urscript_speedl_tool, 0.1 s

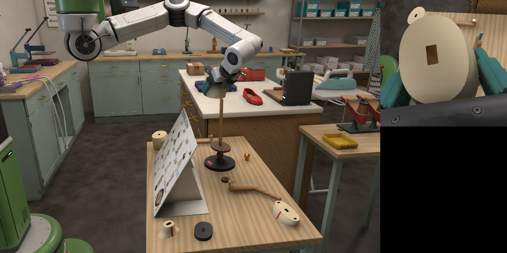R 96 275 1150, -29 68 67, 91 0 41, 81. Base. Camera 654, 0 35 94, 100 1 0

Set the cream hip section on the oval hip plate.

speedl(in_tool([0.065, 0.111, 0.085, 0.00, 0.00, 0.00]), a=5)
rq_move(62)
set_base([0.000, 0.000, 0.00])
